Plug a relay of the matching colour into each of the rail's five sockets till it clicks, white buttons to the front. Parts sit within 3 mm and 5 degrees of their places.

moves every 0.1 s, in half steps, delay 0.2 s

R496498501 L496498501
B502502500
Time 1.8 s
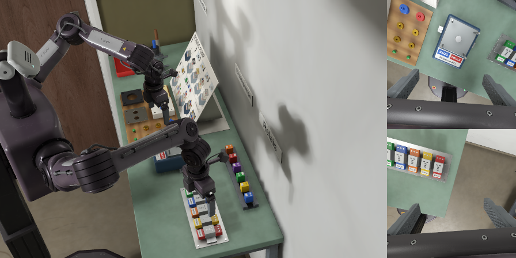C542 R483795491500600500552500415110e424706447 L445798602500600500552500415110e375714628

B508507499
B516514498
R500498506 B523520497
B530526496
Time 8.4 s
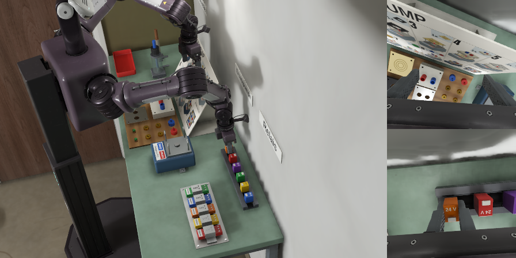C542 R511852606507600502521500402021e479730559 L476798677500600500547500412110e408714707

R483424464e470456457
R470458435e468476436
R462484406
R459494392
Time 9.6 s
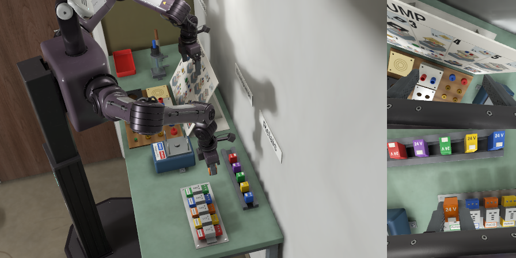C542 R492835559507600502521500402021e448723513 L476798677500600500547500412110e408714707

R456498397500502500500e447452508
R465498419
R478498449
R488498477
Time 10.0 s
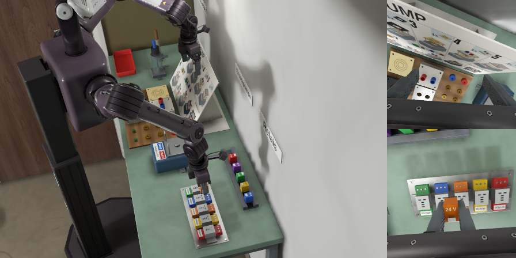C542 R483835537508600502520500402021e434709514 L476798677500600500547500412110e408714707

R493498493
hold
hold
hold
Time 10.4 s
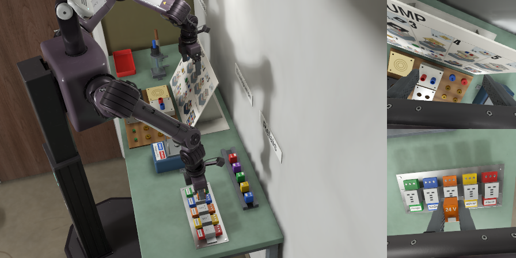C542 R482835532507600502520500402021e431706514 L476798677500600500547500412110e408714707

hold
R498510502
R497524504500498500500
R497540504
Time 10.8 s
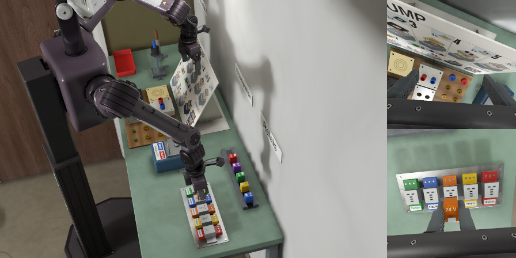C542 R481835532507600502520500402021e431706514 L476798677500600500547500412110e408714707

R500548502
R498546502
R498538502
R496530501
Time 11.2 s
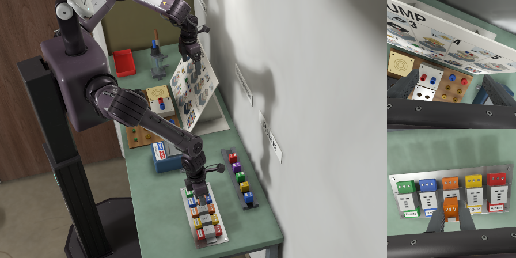C542 R482845532507600502521500402021e436713512 L476798677500600500547500412110e408714707

R496524501
R496526501
R498532500
R498536500
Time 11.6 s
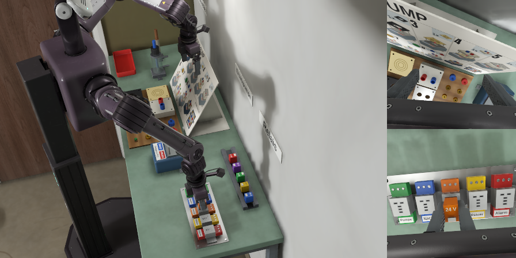C542 R482849532508600501521500402021e439718510 L475798678500600500547500412110e408714707

R498532500
R496524499
R496514499
R496504499
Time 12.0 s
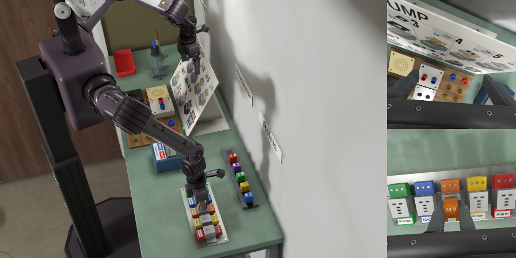C542 R482850532508600502521500402021e440719510 L475798678500600500547500412110e409714707

R496494501
hold
R496492501
hold
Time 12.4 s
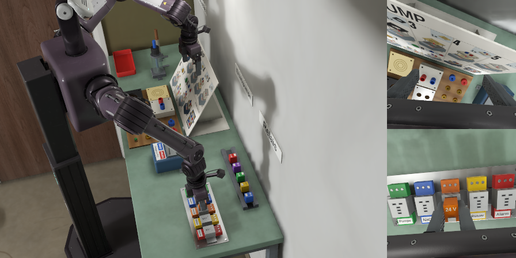C542 R482850532508600502521500402021e439718510 L476798677500600500547500412110e408714707

hold
R496496501500500500500
hold
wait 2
R498498502
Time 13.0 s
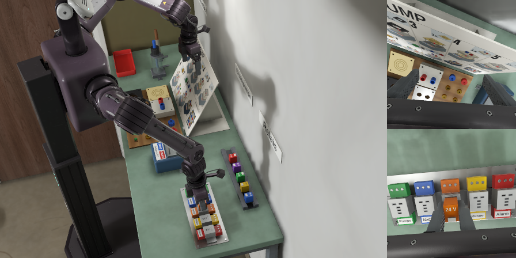C542 R482850532508600502521500402021e439718510 L476798677500600500547500412110e408714707

hold
hold
hold
R496498501500500500510
R496498501500500500508
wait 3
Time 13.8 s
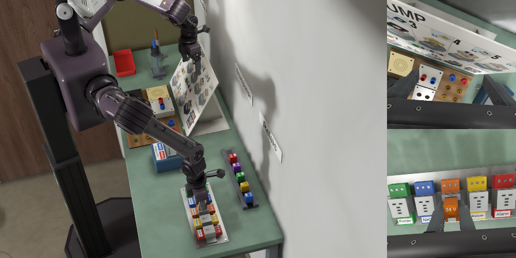C542 R482850532508600502521500402021e439718510 L476798677500600500547500412110e408714707

R498498500
R500498500500500500508
R498484500
R498462500
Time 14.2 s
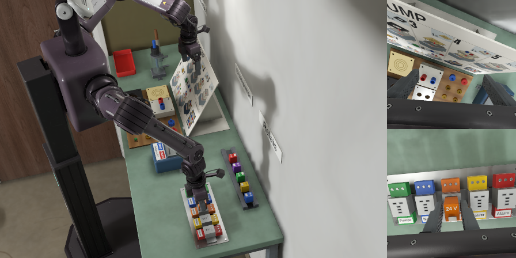C542 R481850532507600502521500402029e439718510 L476798677500600500547500412110e408714707

R500450500
R501450504
R518466512
R542486525
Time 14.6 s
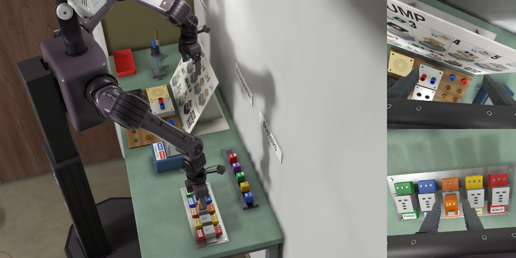C542 R482844532507600502521500402037e436713511 L476798677500600500547500412110e408714707

R566498538
R581500545e553560492
R579498545e552564496
R567498540e544570495
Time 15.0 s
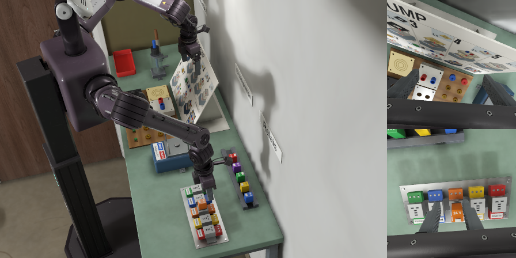C542 R491840538507600502521500402037e439716511 L476798677500600500547500412110e408714707

R560498537498498498500e538582492
R553496531e537574499
R548496526500502498500e541530521
R548496526e548486543
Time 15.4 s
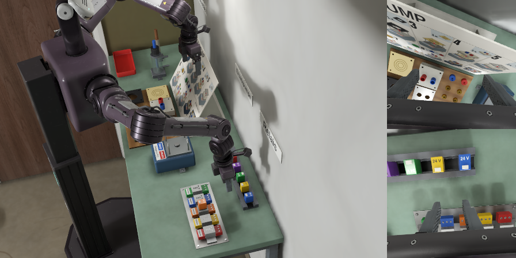C542 R509840548507600501522500402037e451735510 L476798677500600500547500412110e408714707

R545496530e550468553
R535496528
R525496519
R512496511
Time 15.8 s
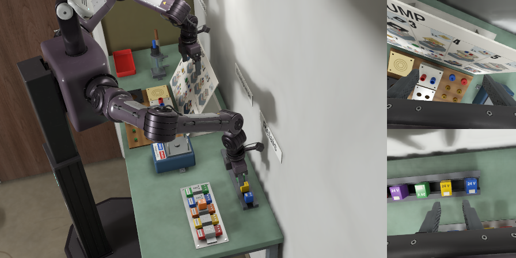C542 R518840552508600501521500402037e458732517 L476798677500600500547500412110e408714707

R502498502
hold
hold
hold
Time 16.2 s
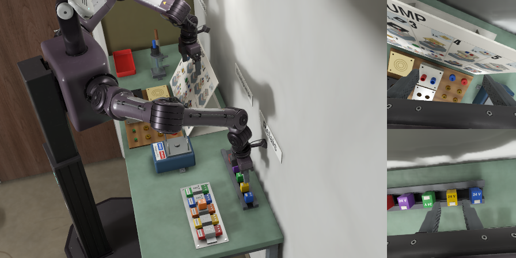C542 R522840555508600501521500402037e461730521 L476798677500600500547500412110e408714707

R496510501500498500500
R496528499500498500492
R496550499
R498564500
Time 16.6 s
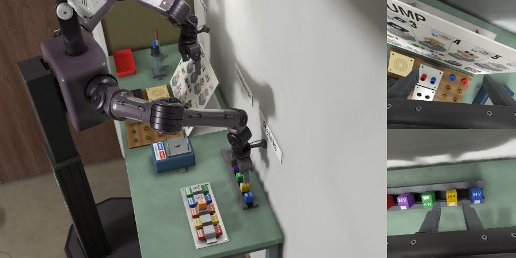C542 R522841555508600502522500402037e462731521 L476798677500600500547500412110e408714707

R498554500
R496536499
R496514501
R496502501500500500471
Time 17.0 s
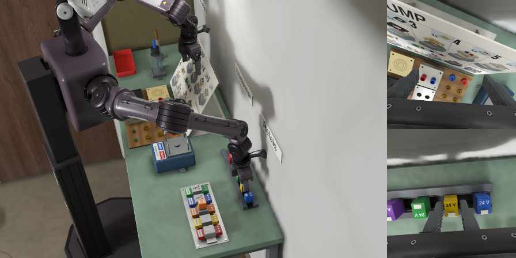C542 R522853555507600501522500402029e466735525 L476798677500600500547500412110e408714707

hold
hold
hold
R498494500
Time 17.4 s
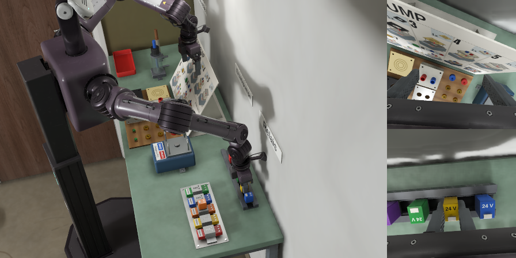C542 R522856555508600502522500402021e467736526 L476798677500600500547500412110e408714707

R498476500
R496452499
R492420498
R487404491
R476426479500500500500
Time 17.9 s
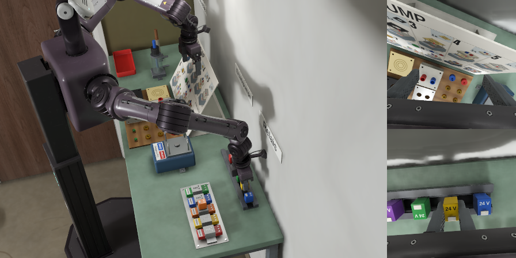C542 R522851555508600502522500402021e465734524 L476798677500600500547500412110e408714707

R462460466
R457480461
R458490465e460518465
R460496467e469482483
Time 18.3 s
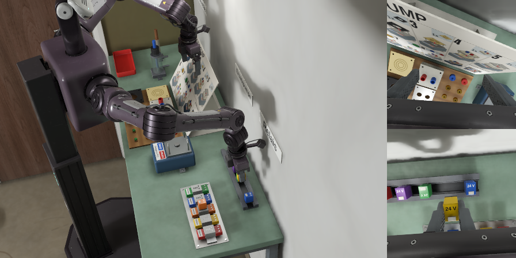C542 R517836551508600502522500402021e455733514 L476798677500600500547500412110e408714707

R460496467e476450499
R456496466e476444505
R446498456e467444503
R429498437e451438502
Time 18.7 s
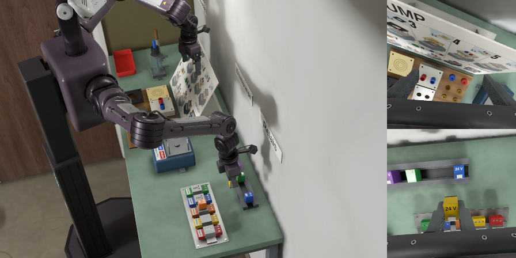C542 R510835543508600502522500402021e447730509 L476798677500600500547500412110e408714707

R417498426e442438504
R415498425e443446507
R429498439
R452498457
